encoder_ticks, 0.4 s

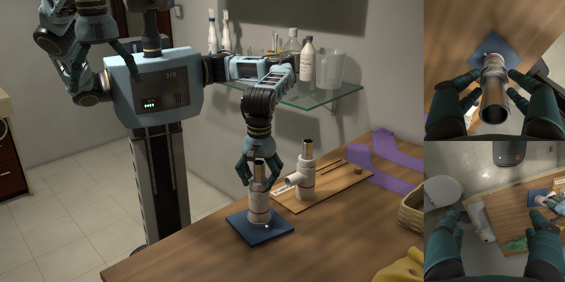R joints 143 14 -128 42 -41 116 111, 504 -200 467, 0 0 -100, 0 100 0, 112, tips 19 -66 131, 19 66 131, -19 66 131, -19 -66 131. L joints 98 27 -95 73 -82 91 -86, 560 138 154, -1 0 -100, -67 -74 1, 43, tips 18 29 131, 19 -30 131, -19 -29 131, -19 30 131. Torso joints 683. Base. Camera 1313 -256 680, -85 30 -43, 36 93 -6
3677,2204,589,2522,1584,3363,3316,112,19,-66,131,19,66,131,-19,66,131,-19,-66,131,3168,2354,966,2874,1112,3085,1065,43,18,29,131,19,-30,131,-19,-29,131,-19,30,131,683,0,0,2048

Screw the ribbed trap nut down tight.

3677,2202,589,2518,1584,3365,3315,112,19,-66,131,19,66,131,-19,66,131,-19,-66,131,3195,2350,927,2875,1141,3067,1815,43,18,29,131,19,-29,131,-19,-29,131,-19,30,131,682,0,0,2048
